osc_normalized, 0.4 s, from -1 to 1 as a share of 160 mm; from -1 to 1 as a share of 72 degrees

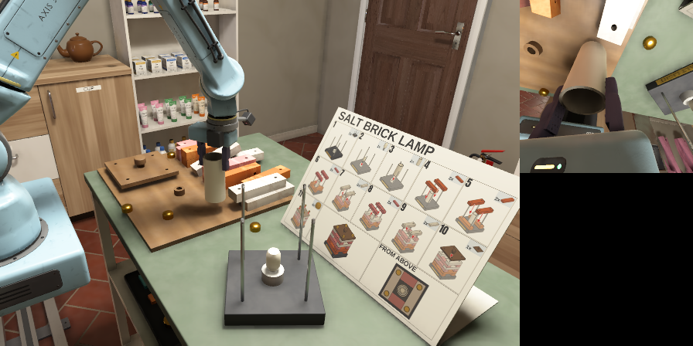R 516 -1 142, 0 0 -100, 53 -85 0, 49. Base. Camera 119 -720 544, 51 73 -46, 83 -56 2

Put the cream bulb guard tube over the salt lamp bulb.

[-0.020, -0.240, 0.459, 0.003, 0.000, 0.177, -0.18, 0.000, 0.000, 0.000]
